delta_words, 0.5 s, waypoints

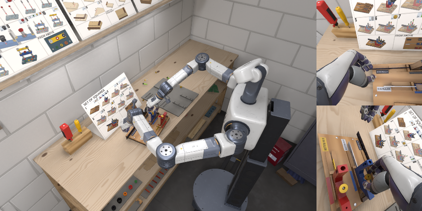R -46 1162 1117, 1 100 1, -96 1 -28, 13, tips 15 27 124, 15 67 125, 7 43 73, -10 40 65, -21 39 59. L -185 1106 949, 27 91 32, 96 -24 -11, 18, tips 15 -31 124, 21 -64 125, 4 -63 125, -12 -64 122, -27 -66 110. Base. Camera 1253, 0 70 72, 100 1 0

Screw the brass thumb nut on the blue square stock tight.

R up 1 away 1 cw 12 close 9t501507499i501491498m499501499r499500500l500500498 L right 0 open 1t500500500i500499500l500500500 B500500500
